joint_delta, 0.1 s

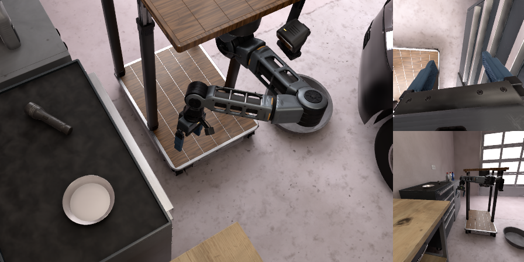R joints -7 100 80 138 -90 -86 29, 525 -324 682, 15 -19 -97, 29 -93 23, 94. Torso joints 100. Camera 1046 -694 1984, -36 28 -89, 51 86 6

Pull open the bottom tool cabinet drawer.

R509451577506622540490495
